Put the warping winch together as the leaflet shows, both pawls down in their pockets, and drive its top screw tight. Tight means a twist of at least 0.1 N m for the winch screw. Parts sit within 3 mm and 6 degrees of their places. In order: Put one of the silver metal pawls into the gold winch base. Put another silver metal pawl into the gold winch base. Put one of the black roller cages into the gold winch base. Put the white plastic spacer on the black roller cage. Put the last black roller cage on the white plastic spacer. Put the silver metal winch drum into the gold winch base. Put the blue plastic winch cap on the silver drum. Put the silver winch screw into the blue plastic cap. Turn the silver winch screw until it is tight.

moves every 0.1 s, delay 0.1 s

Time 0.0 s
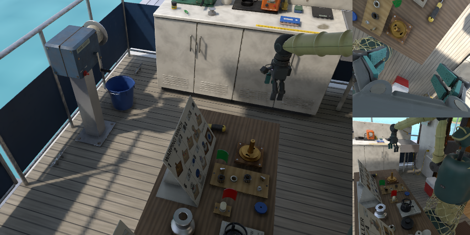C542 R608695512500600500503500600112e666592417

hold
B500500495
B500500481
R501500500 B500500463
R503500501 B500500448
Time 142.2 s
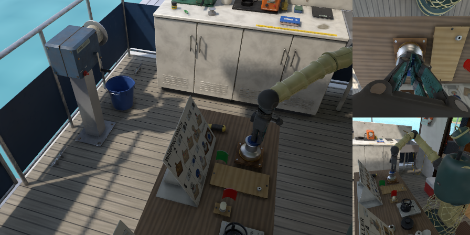C542 R594743483500600500429500429009e701656531

R494500496500553499500e491478486
R494500498500553499500e491478485
R493501499500554500500e492477484
R494501501500554500500e491475482
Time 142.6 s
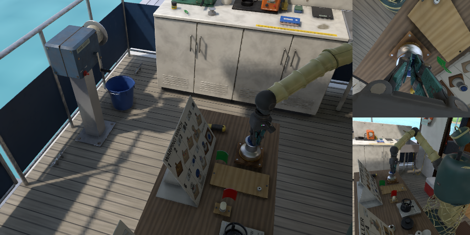C542 R592743482500600500400500491009e698649526

R494501502500553500500e491475481
R495501503500553500500e492475479
R496501504500553500500e491474477
R497501505500553500500e491474476
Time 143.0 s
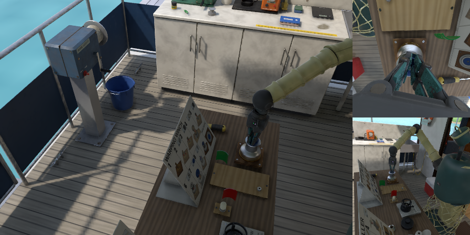C542 R589743483500600500424500565009e695638518

R498501506500554499500e490473474
R499501507500554499500e490473471
R501501507500553499500e490473469
R502501506500545500500e491477472
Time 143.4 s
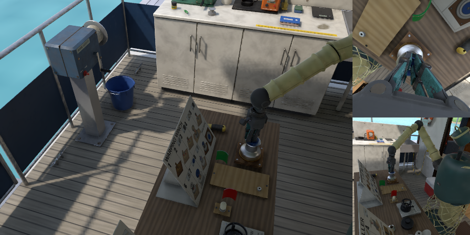C542 R587743486499600499503501600009e690624504

R502501504501534499500e492481477
R502501502501520499500e494489485
R502501500500508499500
hold
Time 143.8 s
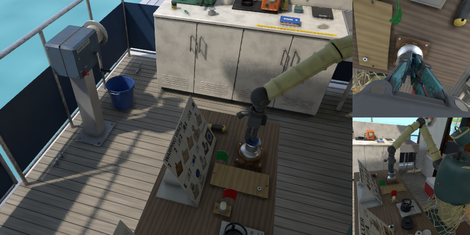C542 R588743488500600500537500593009e688619498

hold
R502502500500508500500
R502503501500517500500
R502503502500521499500
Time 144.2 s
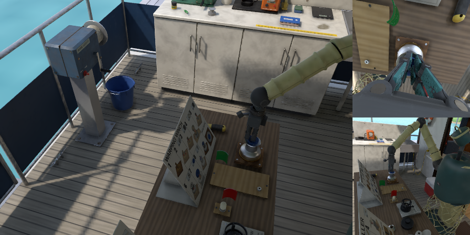C542 R588743488499600500548501588009e687617495

R502503502500522499500
R503503502500522500500e494490484
R503503501501522500500
R503503501500522499500
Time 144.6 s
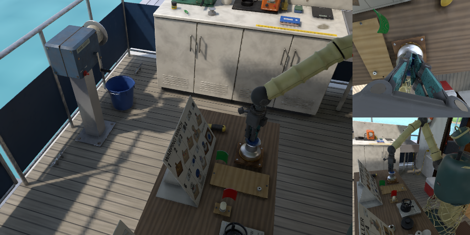C542 R589743489499600500574501567009e685613488

R503503501500521499500e493492485
R502503500500513500500
hold
R501503499
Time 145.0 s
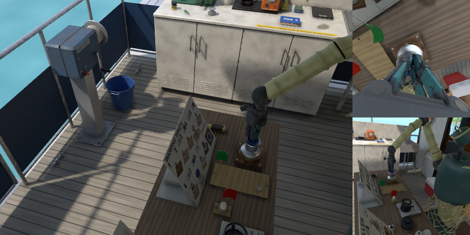C542 R589743490500600500586501551009e684610484

hold
R501503499500501500500
R502503499500509500500
R503503500500517500500
R503503500500521499500
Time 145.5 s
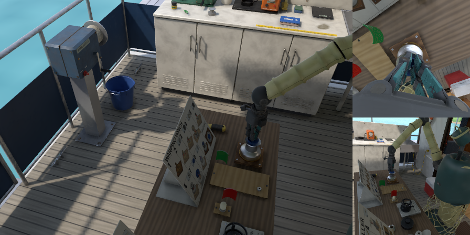C542 R589743490499600500590501543009e683609481

R503503500500522499500e491493482
R503503500500522500500
R503503499500522500500
R503503499500522499500
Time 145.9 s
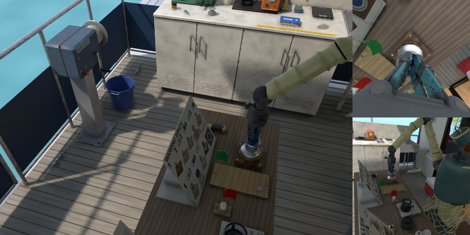C542 R591743490499600500599501512010e680606473

R503503499500521499500e491494483
R502503499500513500500
hold
hold
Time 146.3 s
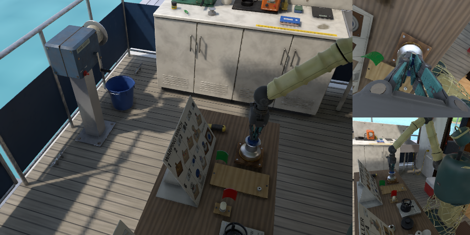C542 R592743490500600500599500488009e678604468

R501503499500509500500
R502503498500518500500
R503503498500522499500
R502503498500522499500
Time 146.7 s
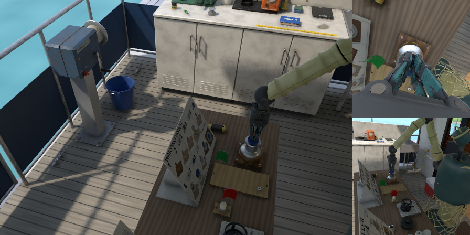C542 R592743490499600500597501475009e676603465

R502503497500522500500e490496481
R502503497500522500500
R502503497500522499500
R502503497500521499500
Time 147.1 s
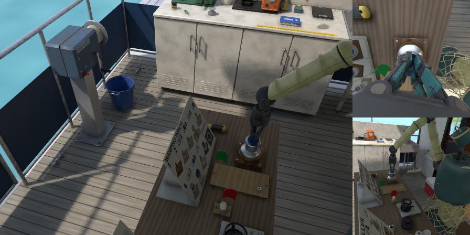C542 R593743490499600500583500445009e673601456

R500503498500513500500
R500503499500505500500
hold
hold
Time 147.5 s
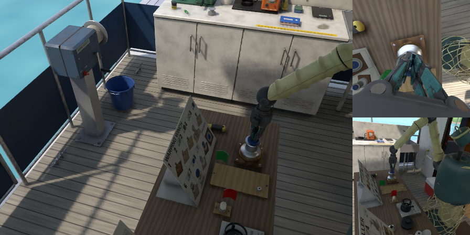C542 R594743489500600500570500429009e670600451

R499502499500499500531
R499499499500498500540e502500502
R499488500500496500540e510497501
R498473503500494500540e518494500
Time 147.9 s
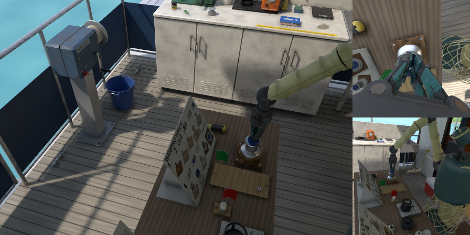C542 R594743489500600500571500429009e670600451

R497454513501489501540e529492505
R497451522500484500540e531495515
R493457534500479500540e527502527
R491463540500476500540e522507535
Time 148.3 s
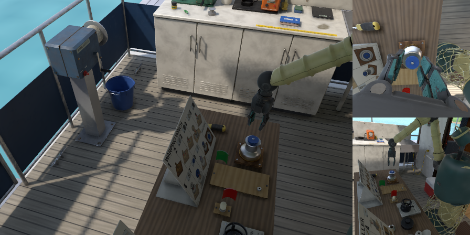C542 R592723498499600500585501447044e683598457

R493472534500481499540e514508530
R496481524500488499529
R497491512500494500500
hold
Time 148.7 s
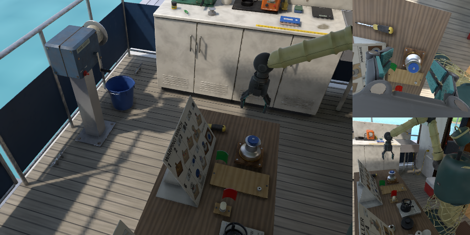C542 R590714509500600499594500465090e688601466

hold
hold
hold
hold
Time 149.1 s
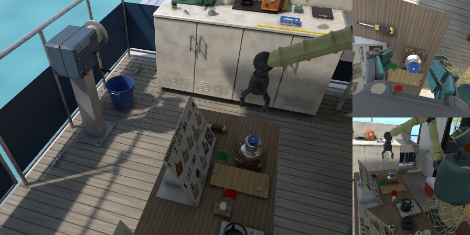C542 R590714509500600500594500465090e688601466

hold
hold
hold
hold
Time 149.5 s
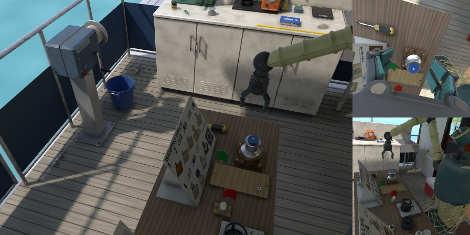C542 R590714509500600500594500465090e688601466

hold
hold
hold
hold
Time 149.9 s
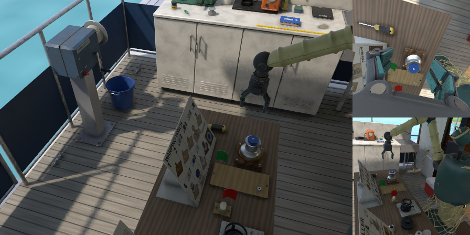C542 R590714509500600500594500465090e688601466

done
